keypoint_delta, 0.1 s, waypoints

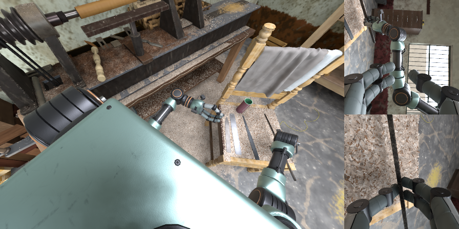R 652 706 153, 59 81 1, 81 -58 -8, 0, tips 0 -10 145, 12 6 146, -12 8 146. L 228 495 259, 86 0 -52, 0 -100 0, 21, tips 0 19 145, 12 -18 147, -12 -18 146. Camera 1222, 0 88 48, 100 0 0

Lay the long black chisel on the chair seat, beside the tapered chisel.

R499499499500500502500500502t500525485i500482490m500479489 L500500500500495500500504501t500500500i500500500m500500500
